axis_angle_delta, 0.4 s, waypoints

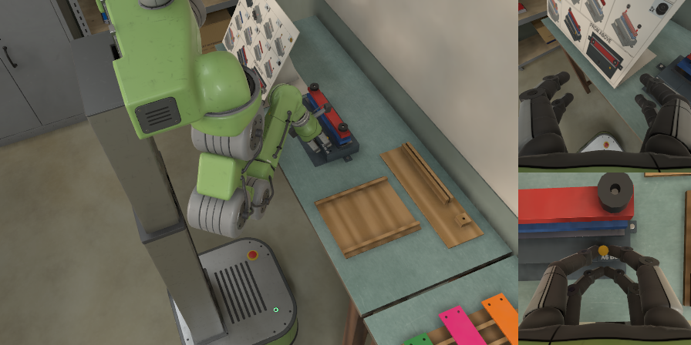R 402 53 901, 44 0 -90, 0 -100 0, 7, tips 18 -12 145, 18 11 145, -18 4 146, -18 -6 145. L 253 306 956, 51 61 -61, 77 -64 0, 101, tips 18 59 146, 18 -58 147, -18 -58 146, -18 59 147. Base. Camera -43 -822 1999, 16 60 -78, 93 -36 -8

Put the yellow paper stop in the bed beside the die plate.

right position: 0.0 0.0 -1.1; rotation: -0.28 0.85 0.44 0.2; gripper: 0.0; thumb: 0.0 2.3 -1.2; index: 0.0 -3.4 -2.1; middle: 0.0 -3.4 -2.5; ring: 0.0 3.4 -2.3
left position: 0.0 0.0 0.0; gripper: 10.1; thumb: 0.0 0.0 0.0; index: 0.0 0.0 0.0; ring: 0.0 0.0 0.0
base: 0.0 0.0 0.0
